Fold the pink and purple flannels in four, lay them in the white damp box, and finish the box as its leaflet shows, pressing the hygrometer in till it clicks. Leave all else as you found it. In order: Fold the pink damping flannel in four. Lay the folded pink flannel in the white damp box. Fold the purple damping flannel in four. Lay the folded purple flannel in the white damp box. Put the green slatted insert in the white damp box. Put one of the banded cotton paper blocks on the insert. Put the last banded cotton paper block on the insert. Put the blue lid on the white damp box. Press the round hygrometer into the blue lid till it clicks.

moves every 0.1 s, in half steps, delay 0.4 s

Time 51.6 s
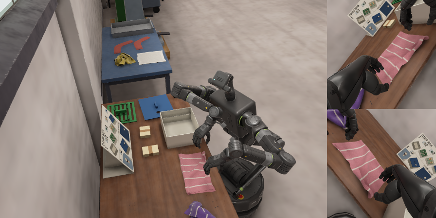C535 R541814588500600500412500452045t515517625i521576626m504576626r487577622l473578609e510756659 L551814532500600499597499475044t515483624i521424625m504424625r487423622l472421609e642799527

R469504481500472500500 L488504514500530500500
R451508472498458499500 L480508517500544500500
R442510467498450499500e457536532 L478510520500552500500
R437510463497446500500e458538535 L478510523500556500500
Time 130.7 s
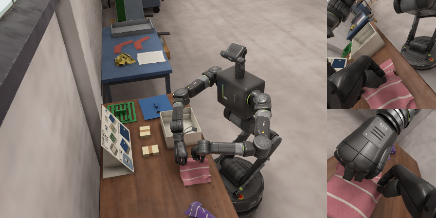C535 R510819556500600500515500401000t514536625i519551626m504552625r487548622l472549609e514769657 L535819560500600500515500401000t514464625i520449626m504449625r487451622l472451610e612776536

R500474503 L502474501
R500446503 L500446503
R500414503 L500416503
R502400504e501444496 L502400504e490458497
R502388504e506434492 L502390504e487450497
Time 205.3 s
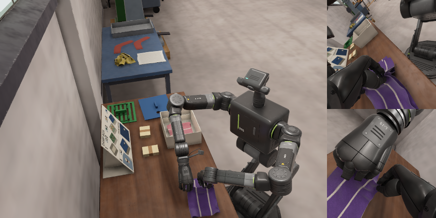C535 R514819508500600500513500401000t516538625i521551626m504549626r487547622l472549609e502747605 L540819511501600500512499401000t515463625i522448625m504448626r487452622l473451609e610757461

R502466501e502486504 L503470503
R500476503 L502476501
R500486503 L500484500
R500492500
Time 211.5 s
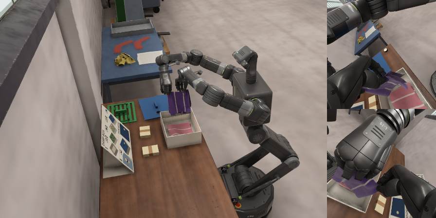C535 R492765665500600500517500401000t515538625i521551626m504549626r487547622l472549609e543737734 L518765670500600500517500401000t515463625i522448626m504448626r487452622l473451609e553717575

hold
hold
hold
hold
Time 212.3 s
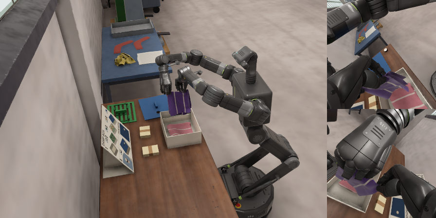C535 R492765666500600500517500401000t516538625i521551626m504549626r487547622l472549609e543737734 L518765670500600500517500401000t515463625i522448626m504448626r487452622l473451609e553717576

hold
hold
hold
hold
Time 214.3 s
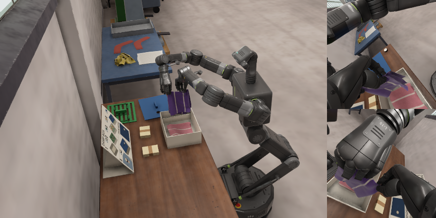C535 R492765666500600500517500401000t516538625i521551626m504549626r487547622l472549609e543737735 L518765670500600500517500401000t515463625i522448626m504448626r487452622l473451609e553717576

hold
hold
hold
hold
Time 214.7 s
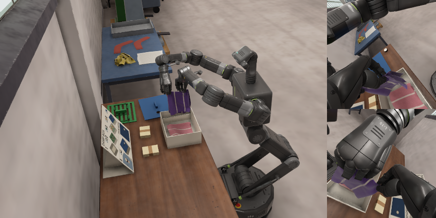C535 R492765666500600500517500401000t516538625i521551626m504549626r487547622l472549609e543737735 L518765670500600500517500401000t515463625i522448626m504448626r487452622l473451609e553717576

hold
hold
hold
R500520503 L500520503
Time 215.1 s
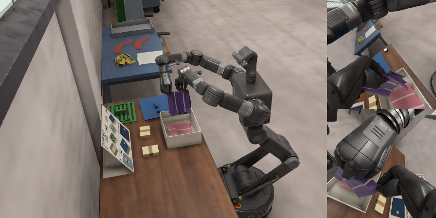C535 R492765666500600500517500401000t516538625i521551626m504549626r487547622l472549609e543737735 L518765670500600500517500401000t515463625i522448626m504448626r487452622l473451609e553717576

R498544509 L498544509
R496570517 L496570517
R493582520e502536520 L495580519e480530520
R495586512 L497586510e483530514
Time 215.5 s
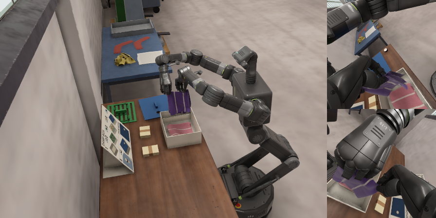C535 R492765666500600500517500401000t516538625i521551626m504549626r487547622l472549609e543737735 L518765670500600500517500401000t515463625i522448626m504448626r487452622l473451609e553718576

R500578497 L500580497500500500500e485530503
R506570474 L505572475e489528483
R509562455502500501500 L509562455
R510558438 L513558438
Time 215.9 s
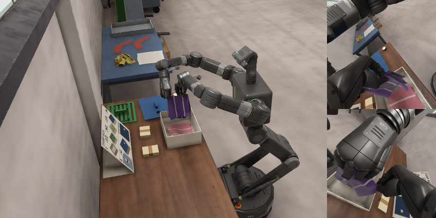C535 R491780670500600500517500401000t516538625i521551626m504549626r487547622l472549609e544745739 L517780674500600500517500401000t515463625i522448626m504448626r487452622l473451609e549724579

R511556431 L512554429
R514556428 L512556427e506520443
R514560428 L514560428e508522444
R513562432 L514562433e507526448
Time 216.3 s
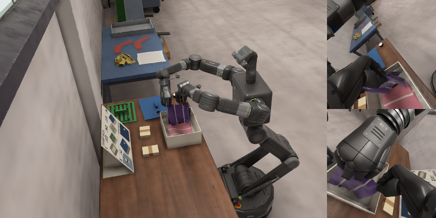C535 R492795664500600500517500401000t516538625i521551626m504549626r487547622l472549609e541750737 L517795668500600500517500401000t515463625i522448626m504448626r487452622l473451609e548729572

R513566438 L513564438e505528457
R511568444 L512570442
R511570449 L510570448
R508564457e488530464 L509564458
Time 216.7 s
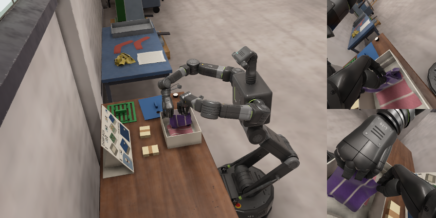C535 R493806651500600500517500401000t516538625i521551626m504549626r487547622l472549609e538755731 L519806656500600500517500401000t515463625i522448626m504448626r487452622l473451609e549732563

R507558467e490526468 L508556465
R507542477 L507544477
R506530487 L507532485
R502514494 L504514495
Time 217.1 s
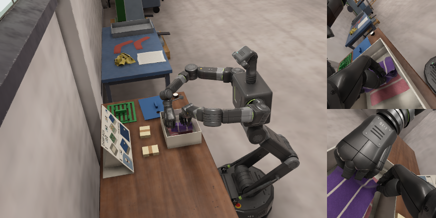C535 R496821638500600500517500401000t515538625i521551626m504549626r487547622l472549609e534762722 L521821643500600500517500401000t515463625i522448626m504448626r487452622l473451609e550740553

hold
hold
L503498500
hold
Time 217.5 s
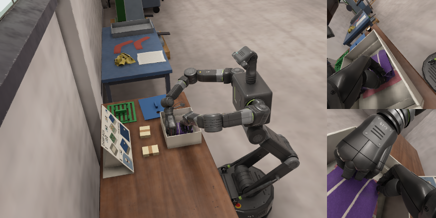C535 R497830634500600500517500401000t516538625i521551626m504549626r487547622l472549609e534766718 L522830638500600500516500401000t515463625i522448626m504448626r487452622l473451609e550744551

hold
hold
hold
R499498502
hold
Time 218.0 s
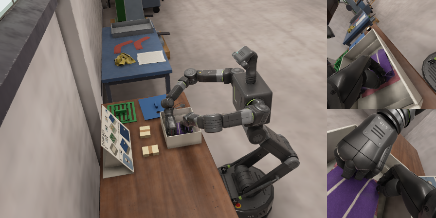C535 R497830634500600500517500401000t516538625i521551626m504549626r487547622l472549609e534766718 L522830638500600500516500401000t515463625i522448626m504448626r487452622l473451609e550744551

R502498501
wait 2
R501498498t501520492i499490496m500495497r500503500l500502500 L501498498t502481493i499508496m500505497r500499500l499498500
R501496496t500505497i500503499m500507499r499513501l498510501 L503498497t501496497i499496499m499494499r500490500l498491501
R502496494t500487499i500517500m500519500r499522501l499521501 L502496494t500512499i500483500m500484499r500480500l498480501
R504496493t499481500i499521500m501523500r500521500l500522500 L502496494t500519500i500479500m500480499r500479500l500478500
R504496493t499479501i499520499m500519500r501512499 L504494493t500520501i500482500m500483500r501487499
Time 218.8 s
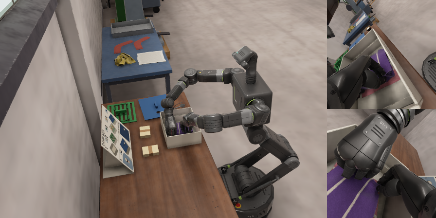C535 R496830634500600500517500401000t516538625i521552626m504549626r487547622l472549609e534766719 L522830638500600500516500401000t515463625i522448626m504448626r487452622l473451609e550744551

R504492493t500489500i499510499r501509499l501509499 L504492493t500510501i500492500r501491499l501490499
R503480497i500503500 L503482497m500497500l501495499
R503466503 L500468503e503482500
R501450508i500499500 L499450510
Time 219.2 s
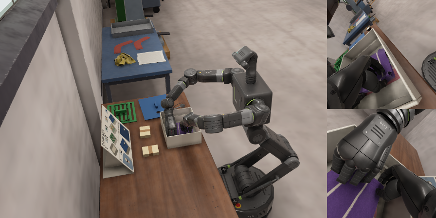C535 R496830633500600500517500401028t515526624i521569626m504568626r486568622l471570610e534766718 L523830637500600500516500401029t515475624i521430625m504431625r487432622l471431610e551744550

R501438511 L500440516
R501434514t500501500e501464511 L500436516
R499434517e502464513 L500434513
R500438528501500498500e506468518 L503440500500498500500
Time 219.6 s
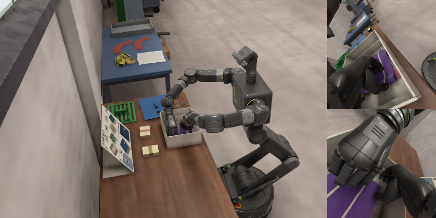C535 R497826633500600500517500401041t515519624i521575626m504575625r487575622l472576609e534764718 L522826637500600500517500401040t515481625i521426625m504425625r488426621l472424609e552742549

R502442538e513476532 L505446481500496500500
R506458552e515482538 L509460442500490500500e540480450
R507472553500498500500e516490540 L513476407500486500500e559486424
R506484536 L519486378500482500500e578498404
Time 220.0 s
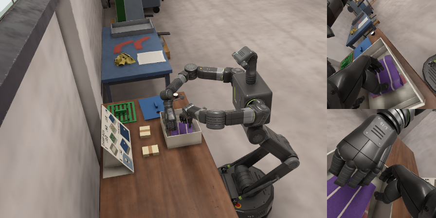C535 R496811637500600500517500401040t515519624i521574625m504575625r487575622l472576609e535756722 L522812639500600500517500401040t515481625i521426625m504425625r488425621l472424609e554735549

L524492366500478500500e593508398
L529492360500474500500e609524396
L535486362498468499500e620546397
L544484367498460499500e634562406
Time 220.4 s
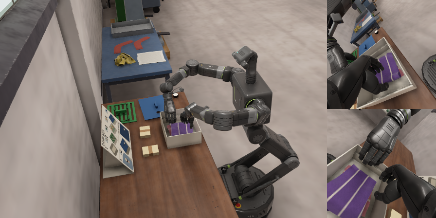C535 R497805646500600500517500401040t515520624i521574625m504575625r487575622l472576609e538753729 L525806623500600500526500403040t515481625i521426625m504425625r488425621l472424609e565732535

L550480369498454499500
L556478372498452499500
L556476372498450499500
L556472372498450499500
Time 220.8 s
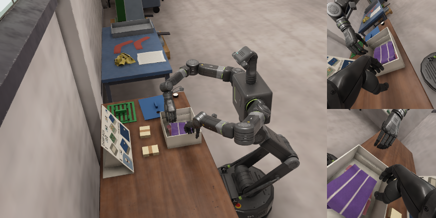C535 R497805646500600500517500402040t515520624i521574625m504575625r487575622l472576609e538753730 L530804598500600500543501410040t515481625i521426625m504425625r488425621l472424609e583737519

L554464373498452499500
L553454378498454499500
L553450388497456497500
L546452402497462497500
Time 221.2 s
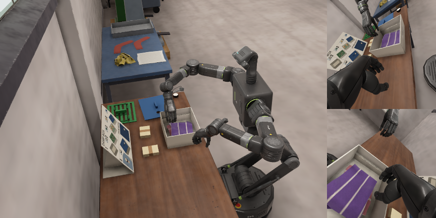C535 R497805646500600500517500402040t515520624i521574625m504575625r487575622l472576609e537753729 L543799569500600501574501432040t515481625i521426625m504425625r488425621l472424609e622758505

L535462425498470499500
L520476457498484499500
hold
hold
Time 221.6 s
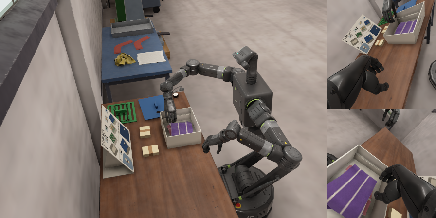C535 R497805646500600500517500402040t515520624i521574625m504575625r487575622l472576609e537753729 L553791546500600501590501457040t515481625i521426625m504425625r488425621l472424609e640774508

hold
hold
hold
hold
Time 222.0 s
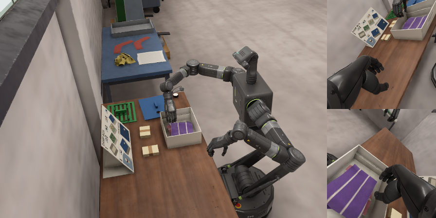C535 R497805646500600500517500402040t515520624i521574625m504575625r487575622l472576609e537753729 L556788540500600501593500464040t515481625i521426625m504425625r488425621l472424609e643776509

L497496503
hold
hold
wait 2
Rt500496501i501505501m500502500r500499500
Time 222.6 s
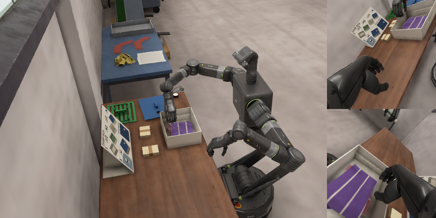C535 R497805646500600500517500402040t515520624i521574625m504575625r487575622l472576609e537753729 L556788540500600500593500464040t515481625i521426625m504425625r488425621l472424609e642775509

Rt499487502i501515502m501510501r501486494l501495499
Rt500477500i502525500m501521501r502470477l504478491
Rt500474498i502524498m502527500r502468457l507463470
Rt500480497i502517497m502522499r500481454l506469457
Rr501494472l502487465
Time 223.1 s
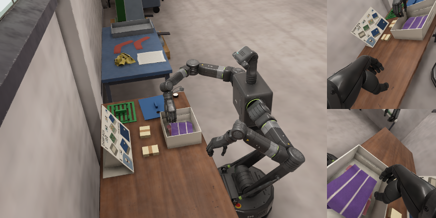C535 R497805646500600500517500402044t515517625i521577626m504576625r487574622l472576609e537753729 L555788540500600500593500464040t515481625i521426625m504425625r488425621l472424609e642775509

Rr501500490l500498482
Rr501500498l501500495
Rr500500498l501500498 B500499501
Rr500500498l501500498 B504495507
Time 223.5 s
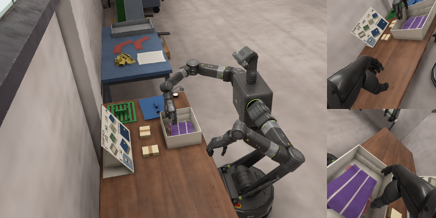C535 R497805646500600500517500402096t515489623i524605625m506604626r489540574l479538573e537753729 L555788540500600500593500464040t515481625i521426625m504425625r488425621l472424609e642775509

Rr500500498 B511488519
Rr500500498l500500498 B519479534
B526471547
B532465557
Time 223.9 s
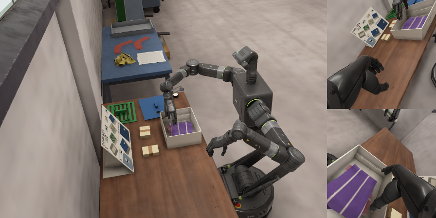C535 R497805646500600500518500402096t515487623i524606624m506607625r490540569l479538563e537753729 L556788540500600500593500464040t515481625i521426625m504425625r488425621l472424609e642775509

Rl500501499 B537460565
B540458571
B542456575
B542457574
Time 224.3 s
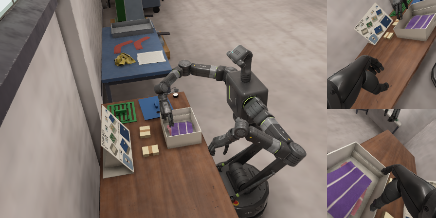C535 R486805640500600500531500405096t515487623i524606624m506607625r490540567l479538561e514754728 L558787543500600500597500477040t515481625i521426625m504425625r488425621l472424609e648775523

B541458571
B536462564
B531466556
B525473545
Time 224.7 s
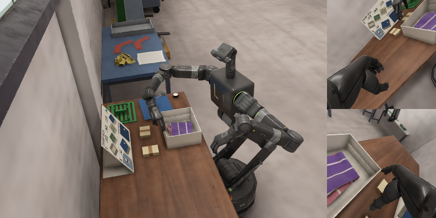C535 R472805628500600500549500413096t515487623i524606624m506607625r490540567l479539560e487753721 L562788547500600500600500496040t515481625i521426625m504425625r488425621l472424609e653775542

B518480532
B510488519
hold
hold
